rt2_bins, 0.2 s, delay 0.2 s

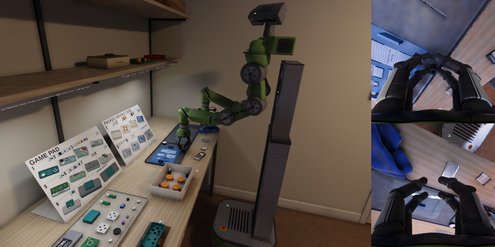R 403 -192 114, 0 0 -100, -40 91 0, 21, tips 18 -18 147, 18 18 147, -18 18 147, -18 -18 147. L 480 90 32, -1 0 -100, -87 -48 1, 7, tips 18 11 147, 18 -12 146, -18 -14 148, -18 14 148. Base. Camera 82 1399 730, 27 -90 -35, -95 -30 3

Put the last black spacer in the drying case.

0 128 128 128 128 128 128 212 128 128 128 128 128 128 128 128 128 128 128 128 124 167 140 128 128 137 241 128 128 128 128 128 128 128 129 128 128 127 127 128 128 128
